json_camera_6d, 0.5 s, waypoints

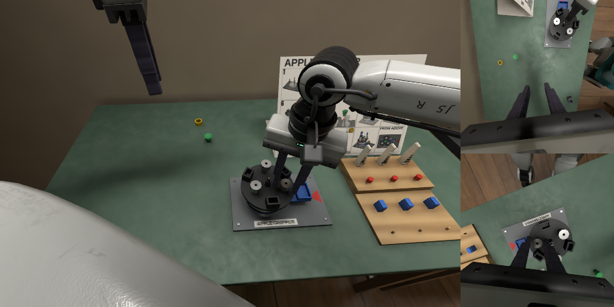R 128 69 459, 0 65 76, -91 -31 27, 33. L -149 -141 392, 0 65 76, 25 73 -63, 39. Base. Camera 511, 0 -66 -76
{"right": {"position": [0.128, 0.069, 0.459], "rotation": [-0.413, 0.689, -0.595, -0.911, -0.313, 0.270], "gripper": 0.033}, "left": {"position": [-0.149, -0.141, 0.392], "rotation": [0.967, -0.192, 0.166, 0.254, 0.732, -0.632], "gripper": 0.039}, "base": [0.000, 0.000, 0.000]}

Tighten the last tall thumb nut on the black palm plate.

{"right": {"position": [0.127, 0.069, 0.460], "rotation": [-0.646, 0.578, -0.499, -0.764, -0.489, 0.422], "gripper": 0.000}, "left": {"position": [-0.148, -0.141, 0.392], "rotation": [0.969, -0.187, 0.162, 0.248, 0.733, -0.633], "gripper": 0.039}, "base": [0.000, 0.000, 0.000]}
